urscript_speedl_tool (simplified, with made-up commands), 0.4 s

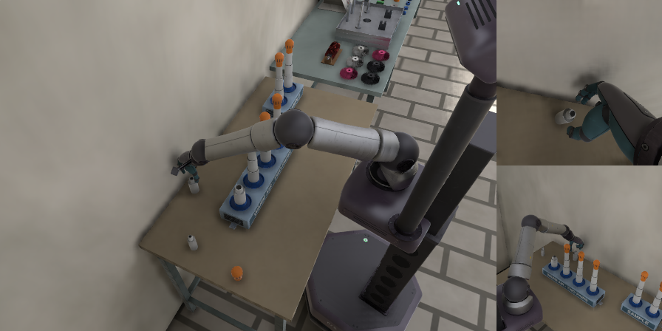R -279 1030 828, 0 100 -1, -67 1 74, 57, tips 15 11 124, 24 83 126, 6 83 125, -10 40 66, -22 39 60. Base. Camera 1884, -4 77 64, 100 6 0

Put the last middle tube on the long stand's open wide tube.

speedl(in_tool([-0.001, 0.001, 0.000, -0.01, 0.00, 0.01]), a=5)
rq_move(102)
set_thumb([0.000, 0.000, 0.000])
set_index([0.000, 0.000, 0.000])
set_middle([0.000, 0.000, 0.000])
set_ring([0.000, 0.000, 0.000])
set_little([0.000, 0.000, 0.000])
set_base([0.000, 0.000, 0.000])
